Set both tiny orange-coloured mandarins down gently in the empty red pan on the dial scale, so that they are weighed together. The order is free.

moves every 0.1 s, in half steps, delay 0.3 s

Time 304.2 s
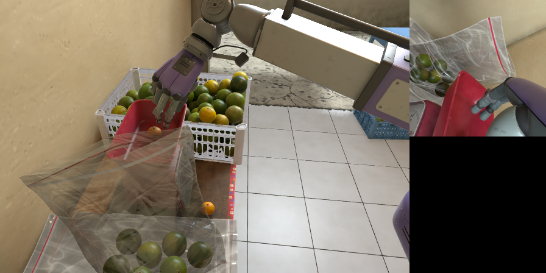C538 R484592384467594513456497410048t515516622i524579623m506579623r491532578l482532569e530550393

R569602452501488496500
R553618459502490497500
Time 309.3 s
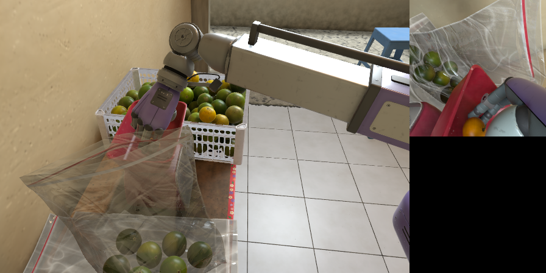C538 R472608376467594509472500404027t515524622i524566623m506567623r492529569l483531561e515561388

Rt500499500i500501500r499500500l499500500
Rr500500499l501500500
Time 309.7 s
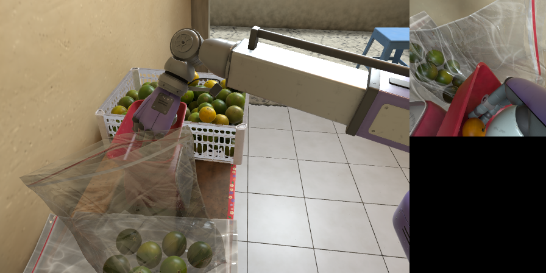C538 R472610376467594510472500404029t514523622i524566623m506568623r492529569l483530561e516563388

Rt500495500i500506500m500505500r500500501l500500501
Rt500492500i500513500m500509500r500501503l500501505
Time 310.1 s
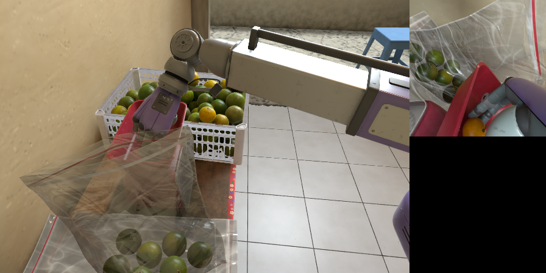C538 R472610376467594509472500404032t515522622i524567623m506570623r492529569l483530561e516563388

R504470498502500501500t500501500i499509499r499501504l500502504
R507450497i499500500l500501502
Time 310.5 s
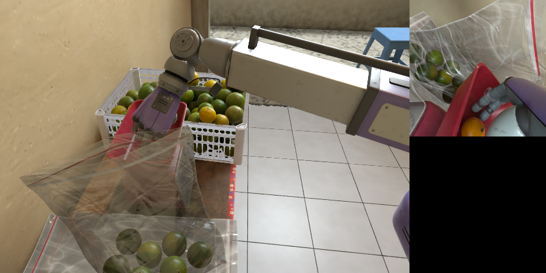C538 R472609376467594510472500404051t515515622i524583622m506578623r492530575l482531566e516563388

R524410492t500492500i501504501m500509500
R530412491t500492500i501506500m500508500l500500502
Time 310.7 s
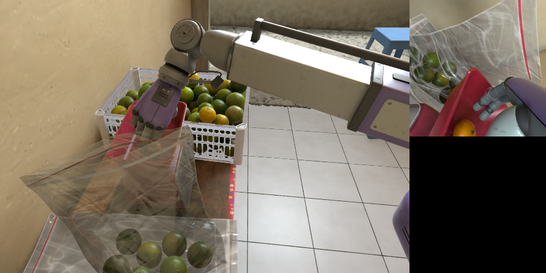C538 R472603376467594510472500404050t515517622i523584622m506578623r491531576l482532568e516559388

R529418493
R526434493
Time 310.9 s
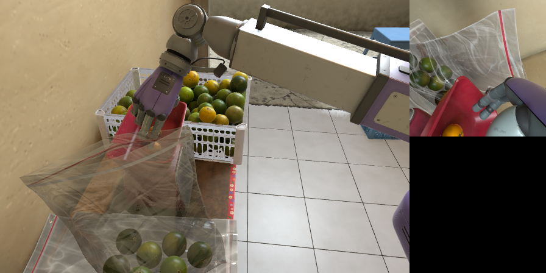C538 R474596375467594510472500404054t515514622i523583623m506581623r491531578l482532569e518553387

R520448494l500500501
R514470497
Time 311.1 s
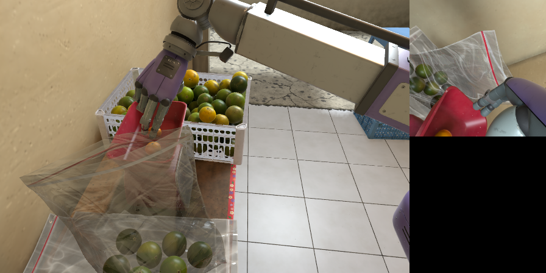C538 R477587375467594510472500404064t515509622i524587623m507587623r491532578l482532570e520546386

R506486499
hold
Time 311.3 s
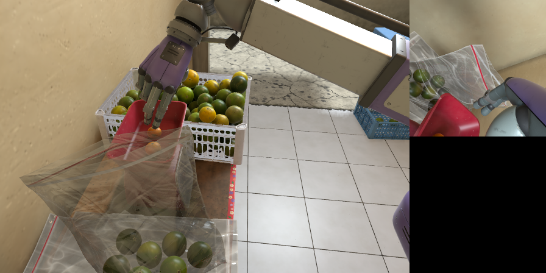C538 R479581374467594510472500404066t515507622i524588623m507588623r491532578l482532570e522540386

hold
hold
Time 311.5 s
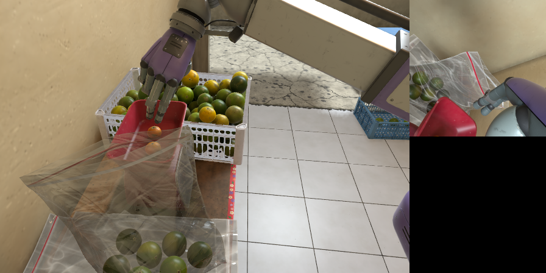C538 R480578374467594510472500404066t515507622i524588623m507588623r491532578l482532570e524537385

hold
hold
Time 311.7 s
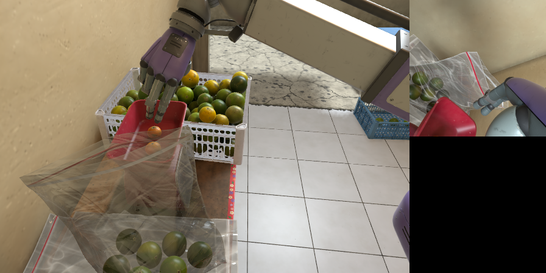C538 R480578374467594510472500404066t515507622i524588623m507588623r491532579l482532570e524537385

hold
hold
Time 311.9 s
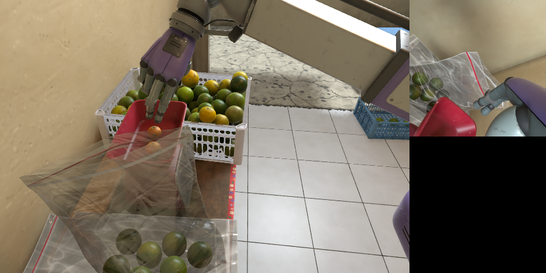C538 R480578374467594510472500404066t515507622i524588623m507588623r491532579l482532570e524537385

hold
hold
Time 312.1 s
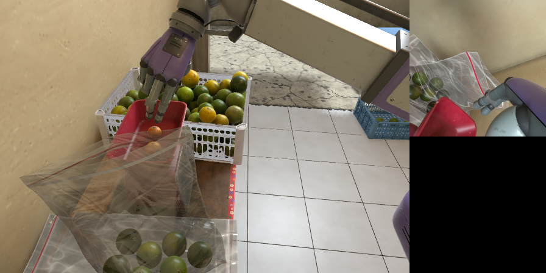C538 R480579374467594510472500404066t515507622i524588623m507588623r491532579l482532570e524537385

hold
hold
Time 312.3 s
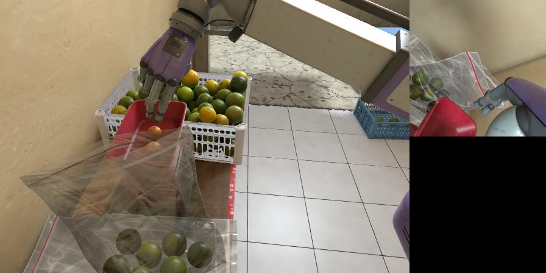C538 R480579374467594510472500404066t515507622i524588623m507588623r491532579l482532570e524537385

done
